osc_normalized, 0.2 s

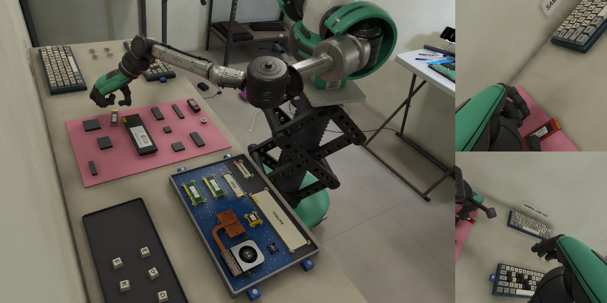R 490 -86 290, 0 0 -100, 100 0 0, 96, tips 15 -12 123, 21 106 124, 4 106 125, -13 107 122, -28 104 102. L 703 132 41, -1 0 -100, -100 -5 1, 19, tips 16 -23 106, 17 -69 108, 6 -44 74, -10 -40 66, -21 -39 60. Base. Camera 568 937 620, -21 -71 -67, -98 16 14

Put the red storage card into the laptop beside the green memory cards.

[0.000, 0.000, 0.000, 0.000, 0.000, 0.000, -1.00, 0.000, 0.000, 0.000, 0.000, 0.000, 0.000, 0.000, 0.000, 0.000, 0.000, 0.000, 0.000, 0.000, 0.000, 0.000, -0.010, -0.005, -0.086, 0.000, 0.000, 0.000, 0.64, 0.007, 0.004, 0.000, -0.002, 0.001, 0.002, 0.000, 0.000, 0.007, -0.006, 0.000, -0.001, 0.001, 0.007, 0.001, 0.000, 0.000, 0.000]
